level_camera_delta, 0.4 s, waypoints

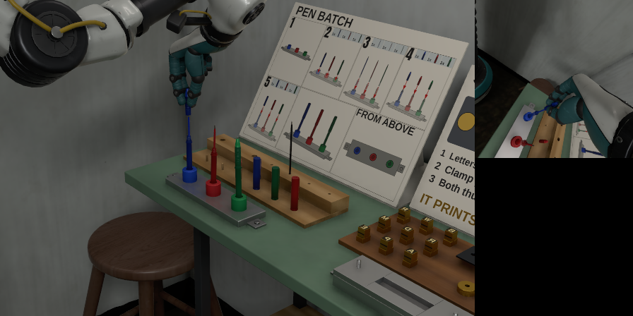R -83 410 1190, -4 100 5, -63 -7 78, 0, tips 15 38 124, 24 53 125, 6 54 125, -10 42 59, -21 41 54. Base. Camera 579, 0 40 92, 100 0 0

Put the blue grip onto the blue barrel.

R498513502485500488499t501505499i499498499m500497498r500500500l500500500 B500500500
